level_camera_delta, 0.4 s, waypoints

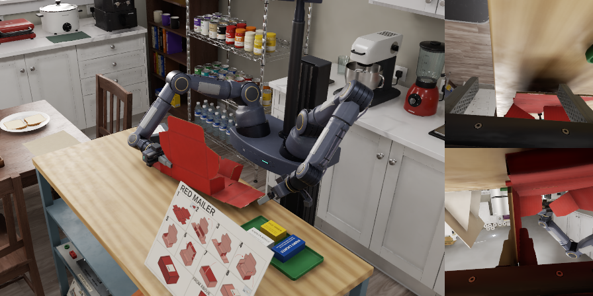R -192 1002 1670, 71 10 -69, 70 1 72, 3. L 205 1025 1486, -49 74 46, -72 -4 -69, 110. Base. Camera 1075, 1 48 88, 100 -2 0

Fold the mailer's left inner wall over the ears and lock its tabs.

R500500500499500500498 L476512523502501495500 B500500500
